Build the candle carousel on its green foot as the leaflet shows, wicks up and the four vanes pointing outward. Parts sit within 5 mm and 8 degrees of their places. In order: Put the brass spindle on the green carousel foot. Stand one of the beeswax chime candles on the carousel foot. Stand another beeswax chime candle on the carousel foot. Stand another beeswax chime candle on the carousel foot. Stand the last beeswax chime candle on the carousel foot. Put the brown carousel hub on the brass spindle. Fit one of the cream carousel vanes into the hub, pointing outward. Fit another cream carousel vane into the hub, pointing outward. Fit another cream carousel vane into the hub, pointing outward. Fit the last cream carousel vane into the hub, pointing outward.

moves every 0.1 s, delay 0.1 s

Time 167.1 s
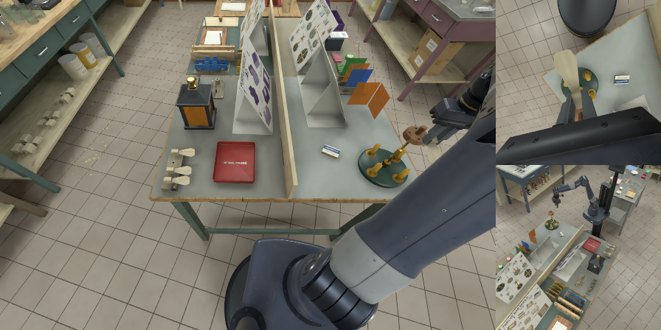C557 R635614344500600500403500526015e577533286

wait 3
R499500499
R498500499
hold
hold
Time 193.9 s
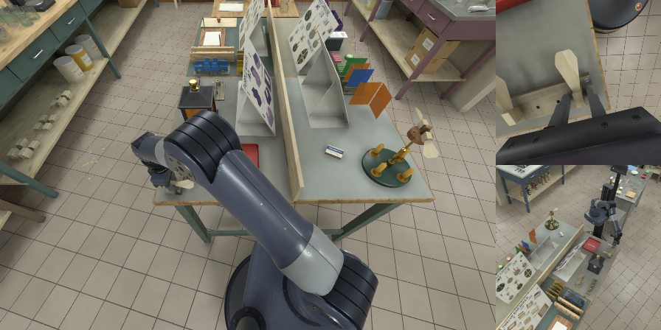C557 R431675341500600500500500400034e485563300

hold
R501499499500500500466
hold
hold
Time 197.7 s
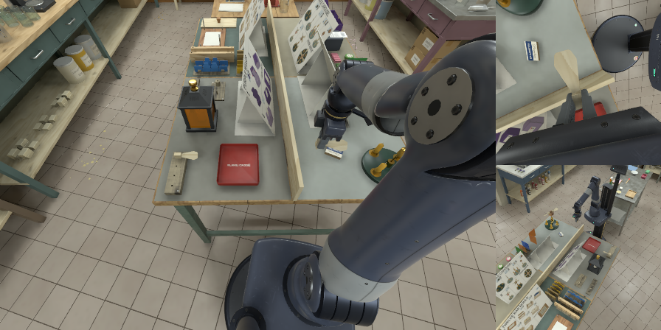C557 R568624353500600500484500401015e551525279

R561487506500503499500
R562486506
R560487506500502499500
R561487506500502499500
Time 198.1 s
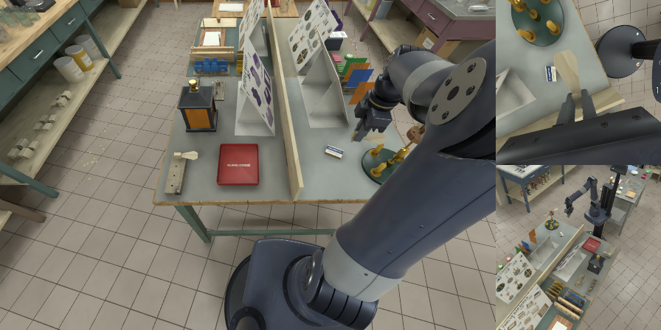C557 R594619355500600500480500402015e560527284

R561487506500502499500
R562487506500502499500
R561488506500502499500
R561489505500502499500
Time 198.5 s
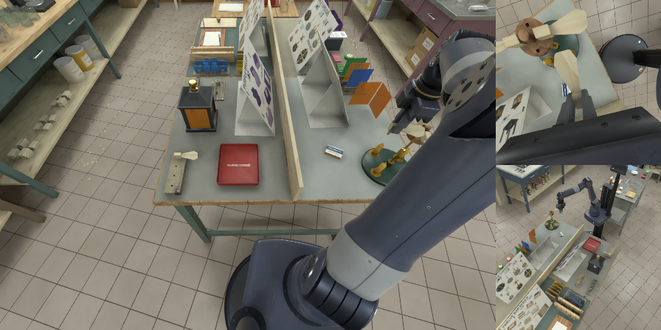C557 R621613357501600499477499403015e572533291

R561489505
R562491505501501499500
R559495505
R547505504500501499500
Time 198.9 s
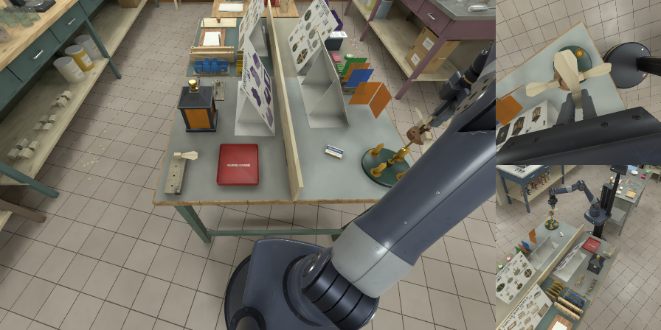C557 R648610359501600500475500403015e588545299

R532516503
R516519501
R504517500
R499509499
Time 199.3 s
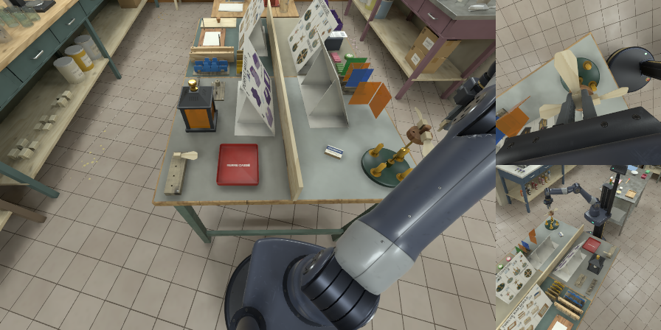C557 R657617360502600499475500403015e594552302

R499503499
hold
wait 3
R498499499
hold
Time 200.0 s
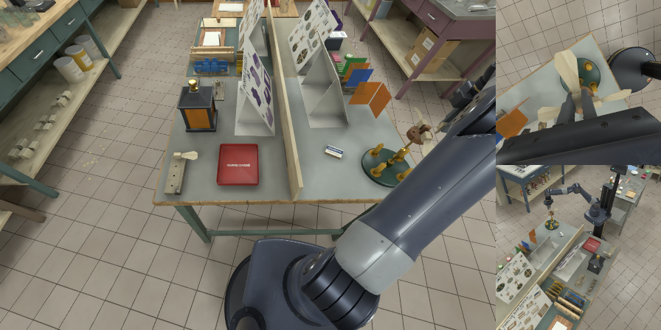C557 R657618360502600499475500403015e594552302

R498499499
hold
hold
R497501501
R495502504
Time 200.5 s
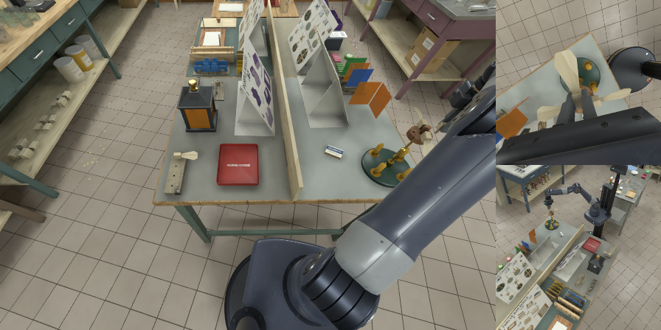C557 R656618360502600499475500403015e594551302

R496503503500500501500
R498504501
R499504499
R499503499
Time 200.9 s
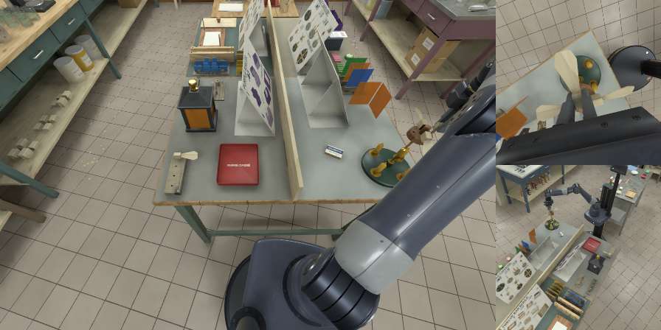C557 R655620362501600499475499403015e594552303

R499505499
R500507499
R500504499
R499501499
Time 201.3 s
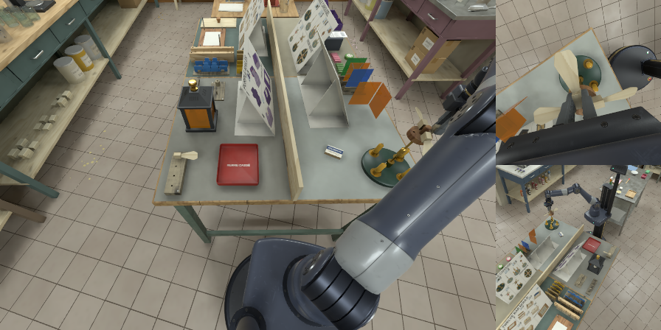C557 R655623362501600499475499403015e594552303

hold
hold
hold
R501504498
R502508498
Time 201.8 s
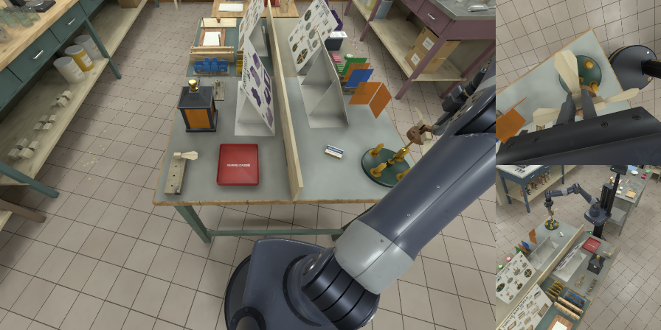C557 R655623362501600499475500403015e594553303

R501508498
R500505499
hold
hold
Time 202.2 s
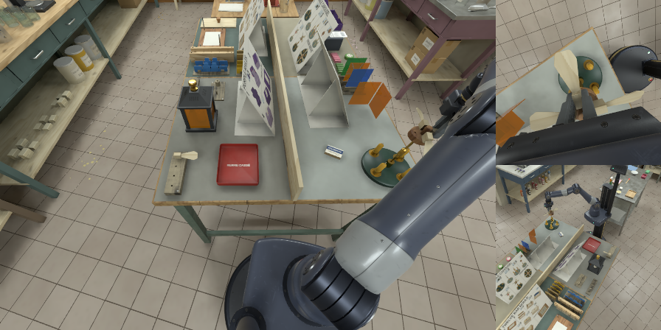C557 R656626361501600499475500403015e595553303

R500500499500500500519
hold
hold
R499499499
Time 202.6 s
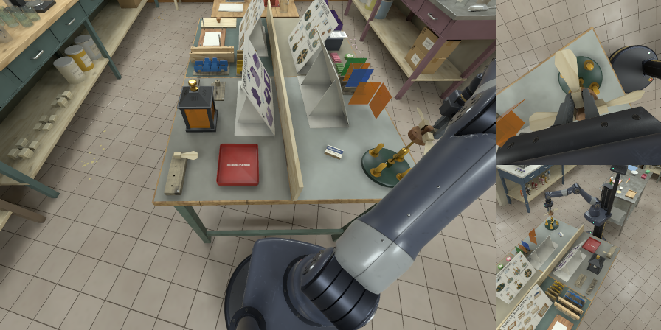C557 R656627361501600499475500403029e595553303

hold
hold
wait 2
R499491499
R499483499501500499500
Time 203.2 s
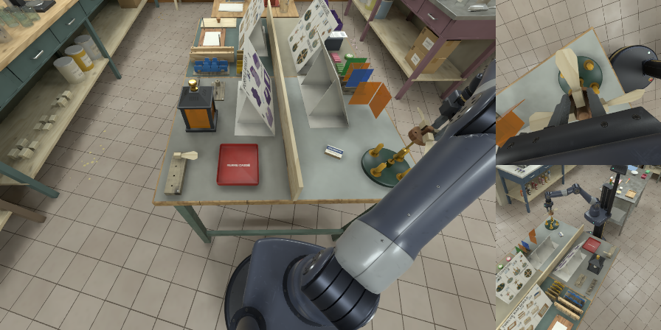C557 R656626361501600499475499403034e595553303

R499477499
R497475499
R484476500
R468479500499499500500
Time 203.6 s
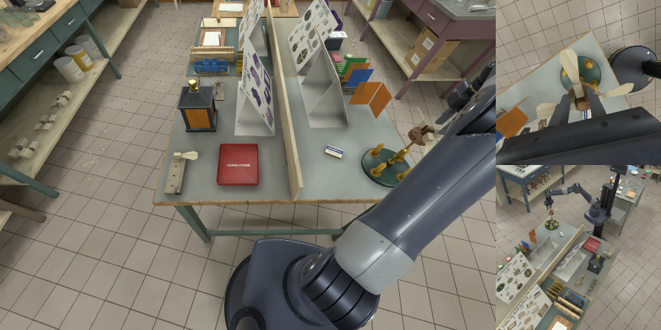C557 R654616361502600500475501403034e591549301

R451487501
R440496502500499501500
R436502502500498501500
R436506502500498500500
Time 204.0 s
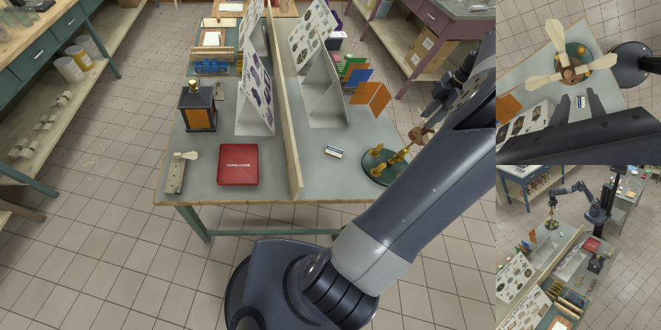C557 R632612363501600500476500403034e577538296

R437508502500498500500
R438509502500498501500
R437511502500497501500
R439511502
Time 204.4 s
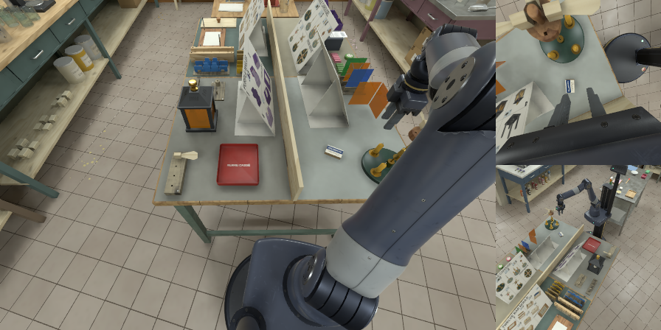C557 R604616364502600500480500402034e564531292

R437512502500498501500
R438512502500497501500
R439513503500497501500
R438514503500497501500
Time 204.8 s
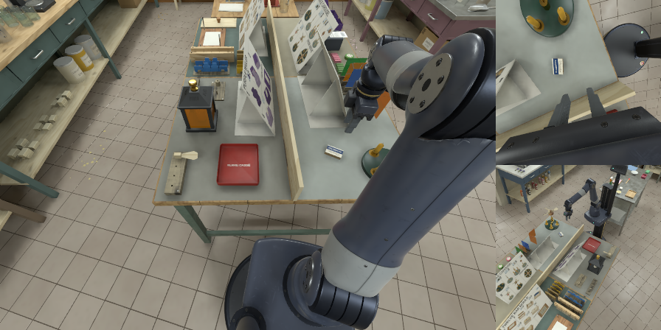C557 R577622366501600499484500401034e554529290

R438514502500497501500
R438514502501497501500
R439514503501497501500
R438515503500497501500
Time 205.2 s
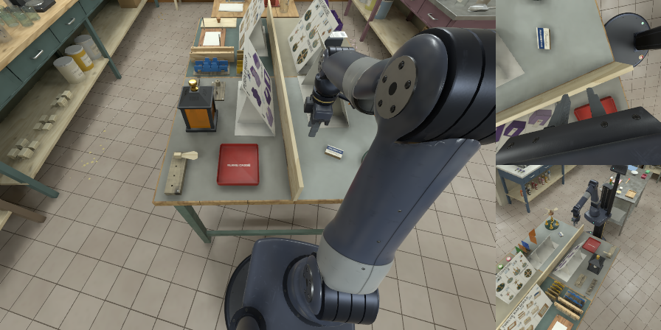C557 R549628367501600500488500401034e545530292

R440514503500498501500
R438515503500498501500
R439515503500497500500
R439515503500497500500
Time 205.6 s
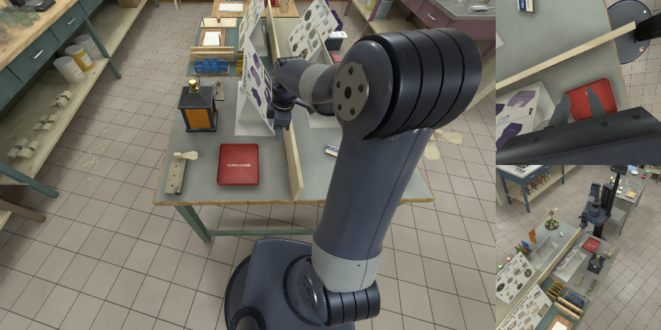C557 R522635369501600500492500400034e535533298

R439515503500497501500
R440515503
R440516504500498501500
R439516504500497501500
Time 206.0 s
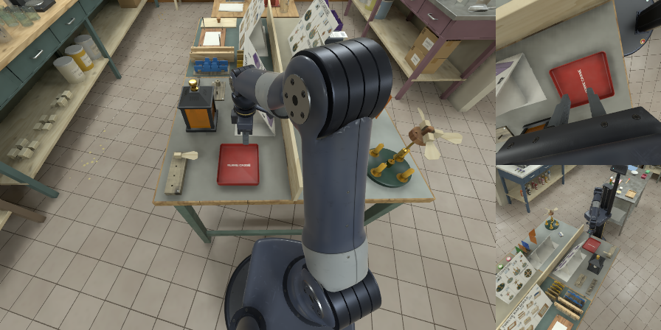C557 R494642371501600500496500400034e522540305

R440516503500497501500
R440516503501498501500
R441516503501498501500
R441517503500498501500
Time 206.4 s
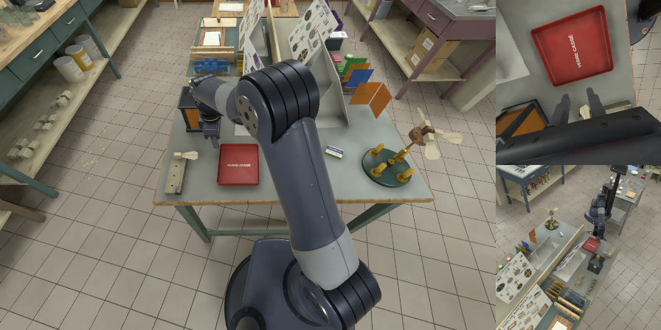C557 R467650372501600500500500400034e507552310

R441519503500498501500
R442520504
R448519503
R458518502
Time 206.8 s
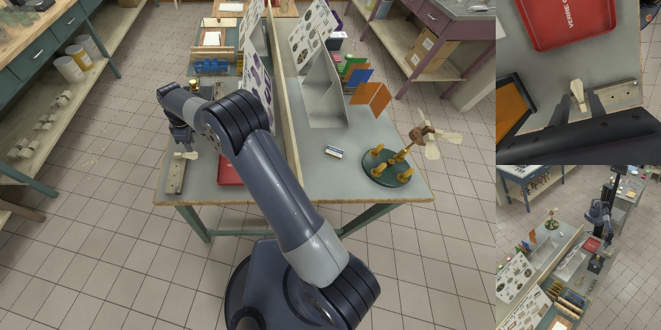C557 R441659374501600500502500400034e492571314

R472515502
R483512501
R493506500
hold
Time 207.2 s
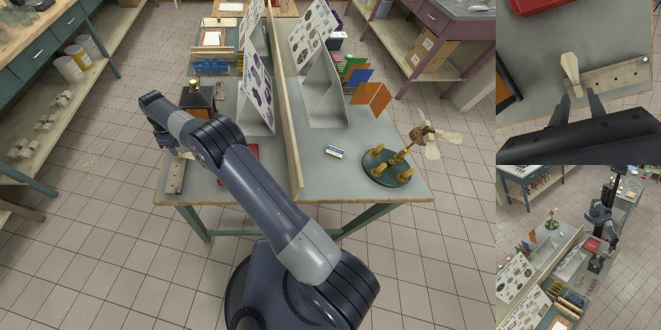C557 R430665375501600500502500400034e486581316

hold
hold
hold
R502499500
hold
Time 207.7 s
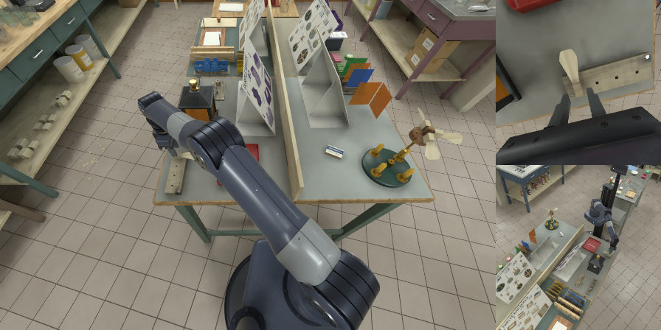C557 R430665375500600500502500400034e487581316

R502499500
hold
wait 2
R501505499
R501512499500501501500
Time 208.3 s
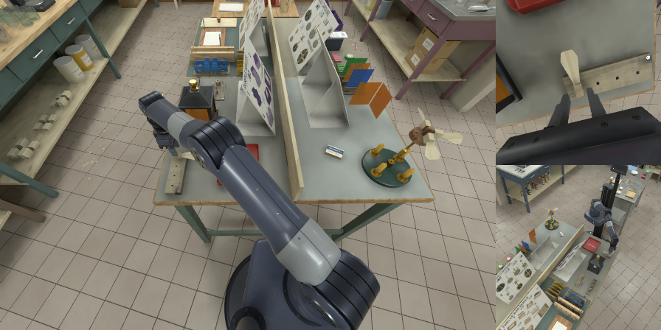C557 R430666375500600500502500400034e487581316

R501516499
R501517499500501500500
R500513499
R500508499
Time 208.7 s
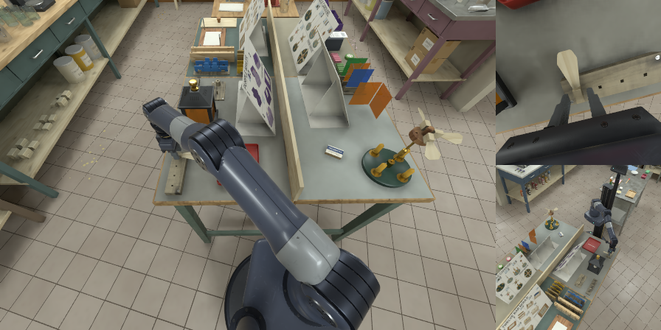C557 R430673375500600500500500400034e486585317

R501504499
hold
hold
R501499499500500500466
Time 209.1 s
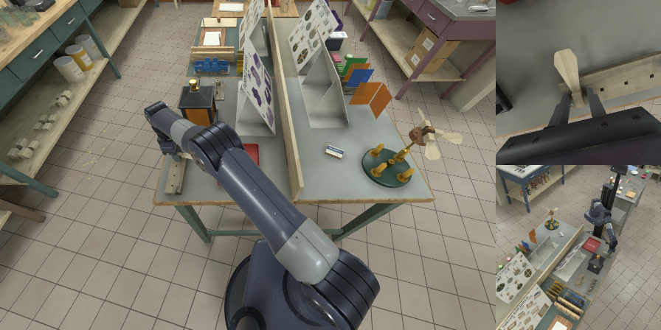C557 R430675375500600500501500400034e486585317

hold
hold
hold
hold
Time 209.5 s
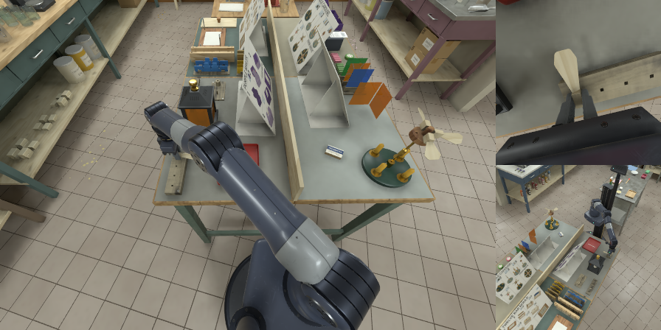C557 R430675375500600500501500400015e486585317

hold
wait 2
R501494499
R501489499
R501485499
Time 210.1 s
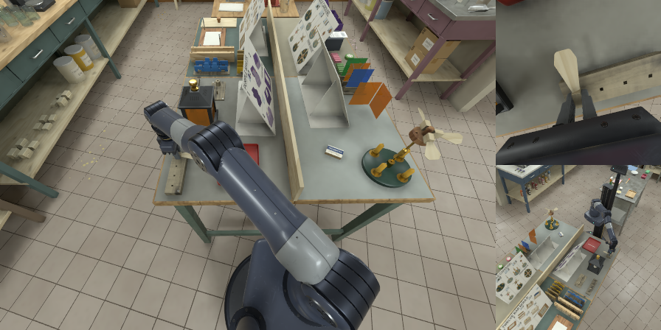C557 R430673375500600500501500400015e486584317

R501482499
R501478499
R504476499500499500500
R518477498500495500500
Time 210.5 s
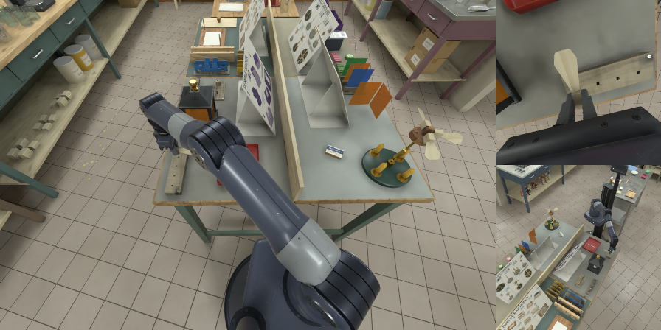C557 R431664375500600500501500400015e487579315

R534479498500491500500
R549480498500487500500
R557482497500484500500
R560482496500481500500
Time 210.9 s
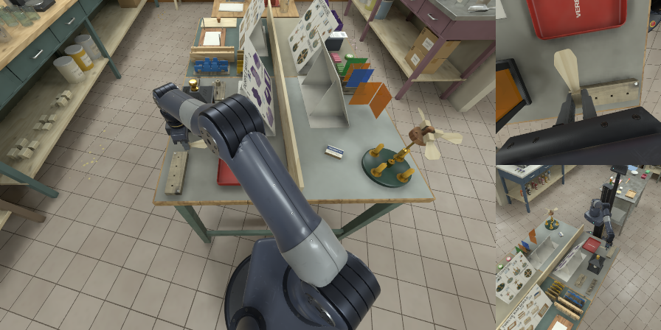C557 R450656374500600500520500402015e499561313

R561482496500479499500
R561483497500477499500
R561484497500475500500
R561485497500474500500
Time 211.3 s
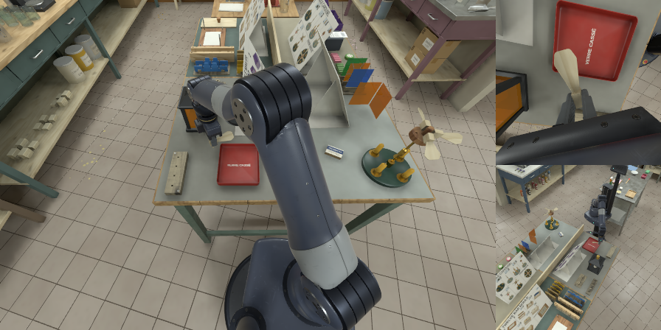C557 R477648373499600500553500415015e514546308

R561485497501473499500
R560486497501472499500
R561486498500471499500
R562485498500469499500
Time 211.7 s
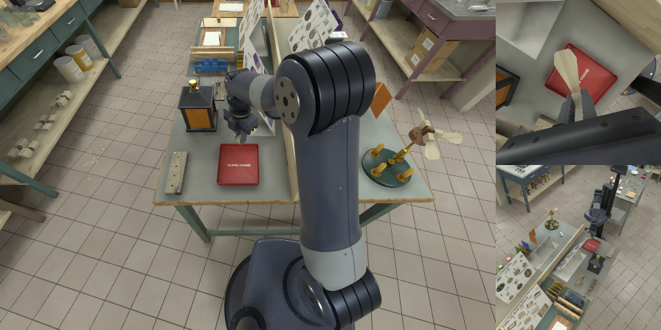C557 R504642372500600501583501445015e528537303

R561485497501469499500
R562485497501469499500
R561486497500469500500
R562486497500468500500
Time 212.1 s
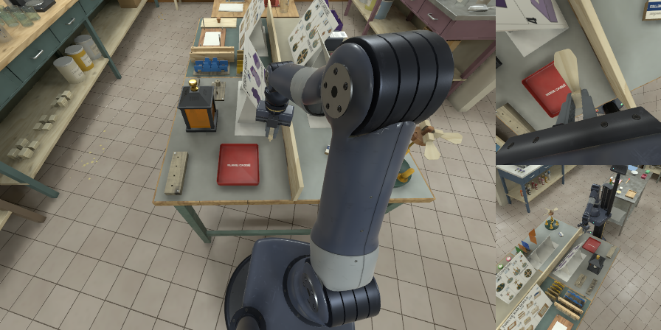C557 R530636371499600501599501489015e540532298

R562486498501469499500
R561486498501470499500
R561486498501469499500
R560486498501470499500
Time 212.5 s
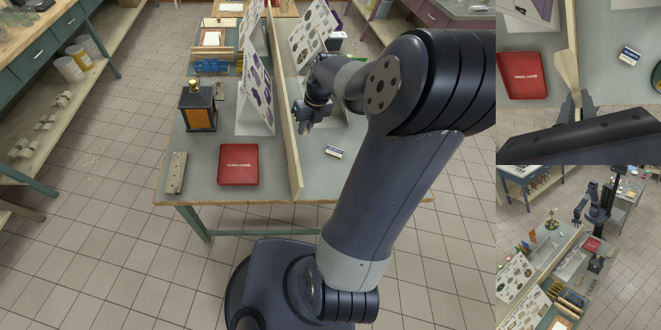C557 R558630370498600501593501536015e550530294

R560487498500471499500
R560487498500473499500
R562487498501473499500
R561488497501474500500
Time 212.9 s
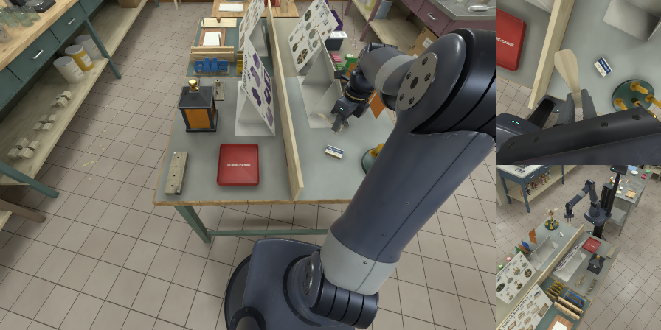C557 R585624368498600501570500571015e559531294

R561488498500476500500
R562488498500478499500
R561489497501479499500
R561490497501481499500
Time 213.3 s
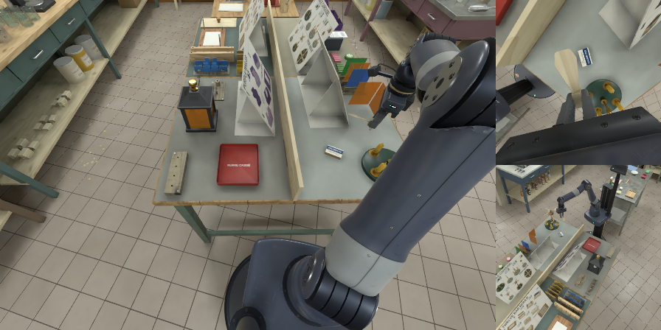C557 R611619367497600501542501591015e571536297

R561491497500484499500
R554495498500489499500
R545498498500495500500
R532502498500498500500
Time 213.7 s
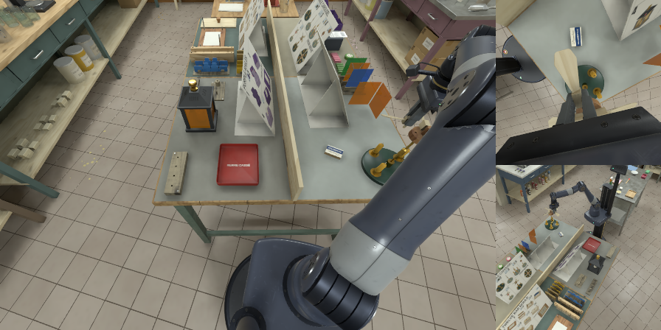C557 R636617366497600500526501597015e583544301

R519505499
R509503499
hold
hold
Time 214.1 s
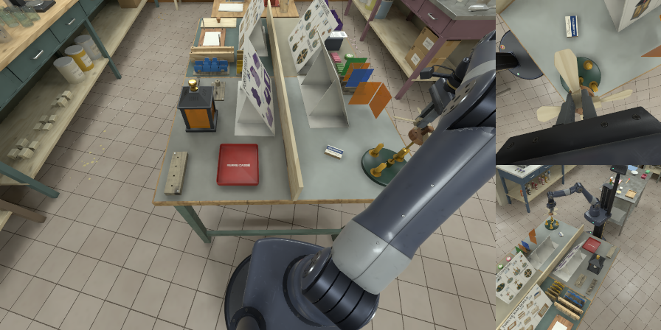C557 R641619366497600500525501597015e587547302

hold
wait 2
R498499499
hold
hold
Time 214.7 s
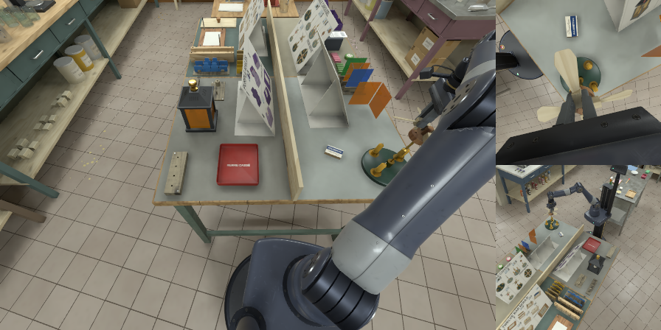C557 R640619366498600500525501597015e586547302

hold
R502500496501499499500
R504501494
R503503495
R501505498
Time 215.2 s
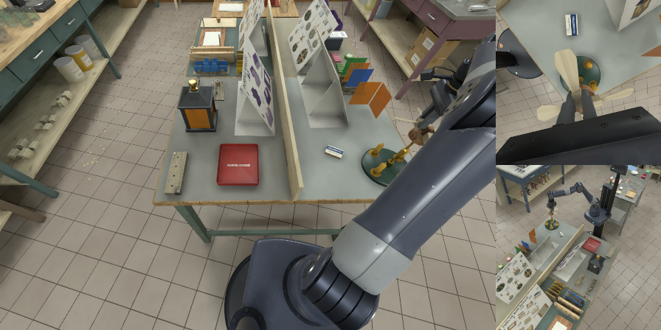C557 R642619365498600501524500597015e587546301

R500504499
R500503499
R500505499
R499507499
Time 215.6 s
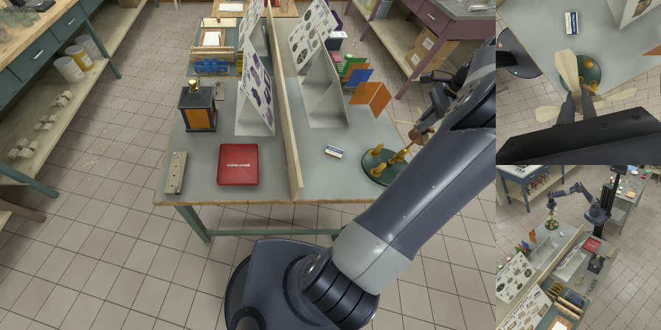C557 R642621365498600501524500597015e587546302

R499505499
hold
hold
R498504501
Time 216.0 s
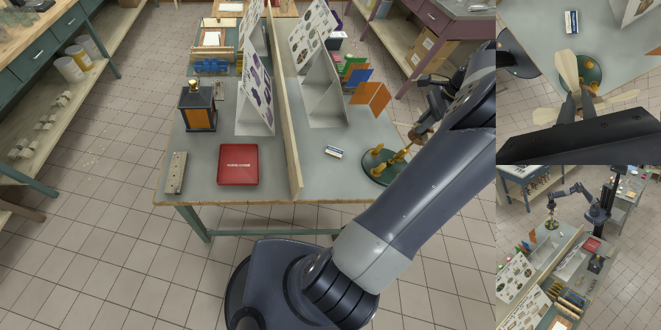C557 R642623365498600501524500597015e587547302

R497509502500501500500
R498509501
R499505499
hold
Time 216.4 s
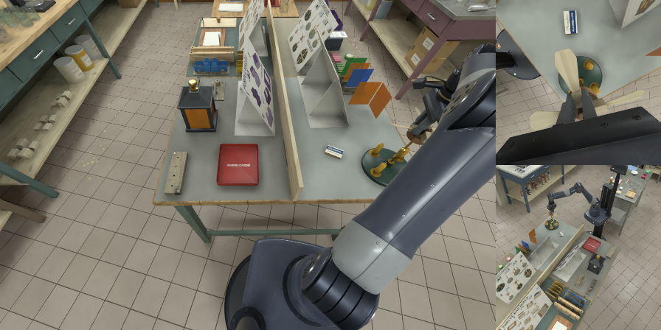C557 R641626365499600501525500597015e587547302

hold
hold
R500502499500500500519
hold
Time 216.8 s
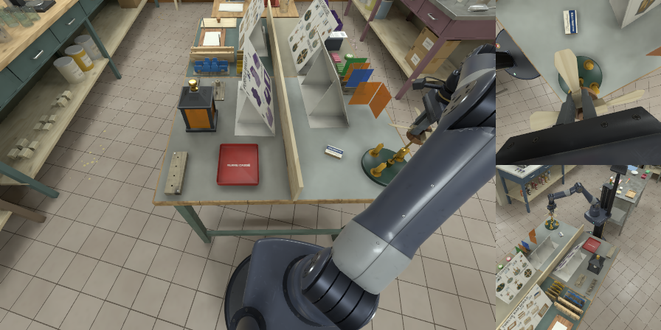C557 R641626365499600501525500597021e587547302

hold
hold
R499495499
R499488499
